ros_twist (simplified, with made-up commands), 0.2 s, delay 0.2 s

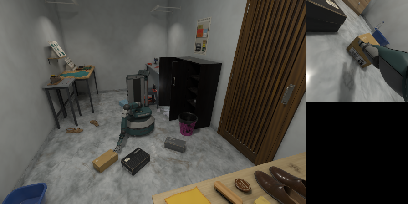R 464 -432 66, 8 -9 -99, 66 -74 12, 35, tips 55 104 74, 27 146 93, 4 162 90. Base. Camera 2040 -601 1460, -84 36 -41, 39 92 0

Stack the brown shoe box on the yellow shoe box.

twist: {linear: {x: -0.018, y: 0.035, z: -0.038}, angular: {x: -0.35, y: -0.31, z: 0.00}}
gripper: {position: 0.018}
thumb: {thumb_x: 0.000, thumb_y: 0.000, thumb_z: 0.000}
index: {index_x: -0.003, index_y: -0.010, index_z: 0.014}
middle: {middle_x: 0.002, middle_y: -0.005, middle_z: 0.004}
cmd_vel: {linear: {x: 0.000, y: 0.000}, angular: {z: 0.00}}
